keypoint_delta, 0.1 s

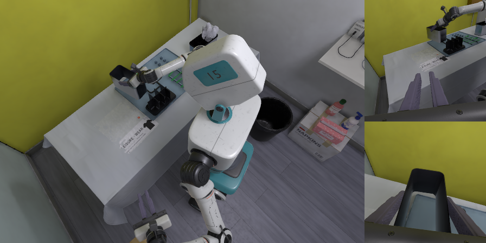R -353 1050 866, -68 57 46, 56 0 83, 99. L -173 943 150, -38 44 81, 91 0 42, 20. Base. Camera 1990, -1 88 47, 100 1 0

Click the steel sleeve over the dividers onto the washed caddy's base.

R513470511506500470463501471 L500500500
